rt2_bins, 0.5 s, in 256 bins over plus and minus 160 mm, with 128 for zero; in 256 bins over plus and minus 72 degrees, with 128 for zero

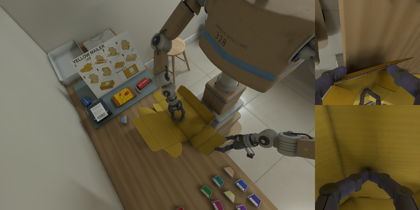R 358 -13 18, 1 46 -89, -100 1 -1, 0, tips 0 -4 144, 0 5 145. L 297 247 72, 43 -43 -79, 90 17 40, 62, tips 0 38 146, 0 -40 147. Base. Camera 615 285 950, -19 -44 -88, -81 57 -11

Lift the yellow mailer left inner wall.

0 128 128 128 128 128 128 254 128 128 128 128 128 128 129 94 165 128 151 174 138 128 128 128 128 129 127 128 128 128
